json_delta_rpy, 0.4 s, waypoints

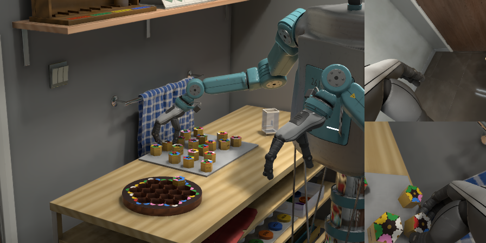R 305 -642 42, -1 0 -100, 91 -40 -1, 32, tips 15 23 124, 21 70 125, 4 70 125. L 413 216 258, 0 0 -100, -100 0 0, 96, tips 15 12 123, 21 -106 124, 4 -106 125. Base. Camera 1230 1255 767, -44 -85 -29, -89 46 0

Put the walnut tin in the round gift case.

{"right": {"position": {"x": 3.4, "y": 7.2, "z": 48.3}, "rotation": {"roll": -0.1, "pitch": 0.0, "yaw": -0.5}, "grip": 0.17, "thumb": {"thumb_x": 1.8, "thumb_y": 20.1, "thumb_z": -4.8}, "index": {"index_x": -0.8, "index_y": -12.0, "index_z": -3.0}, "middle": {"middle_x": 0.0, "middle_y": -8.0, "middle_z": -2.0}}, "left": {"position": {"x": 0.0, "y": 0.1, "z": 0.1}}, "base": {"forward": 0.1, "left": -0.1, "turn_left": 0.0}}
